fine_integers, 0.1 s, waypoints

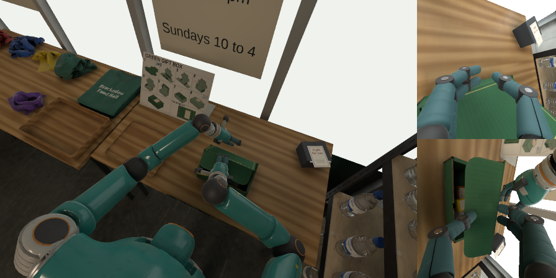R 471 -9 195, 68 15 -71, 70 16 70, 36, tips 0 -27 145, 12 27 147, -12 27 147. L 639 -8 131, 39 -54 -75, -23 -84 49, 19, tips 0 18 146, 12 -18 147, -12 -17 146. Base. Camera 128 -106 904, 51 23 -83, 44 -90 2
47098,-947,19517,15845,19821,8094,3649,0,-2701,14463,1151,2661,14676,-1151,2655,14675,63861,-847,13119,25094,-1529,6073,1867,0,1834,14553,1152,-1760,14670,-1151,-1726,14647,0,0,0

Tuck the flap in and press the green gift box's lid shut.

47080,-953,19478,15836,19817,8109,3801,0,-2784,14482,1151,2691,14667,-1152,2666,14670,64311,-2604,12625,25111,-1503,6307,1909,0,1829,14523,1151,-1777,14648,-1152,-1706,14626,-49,-11,0
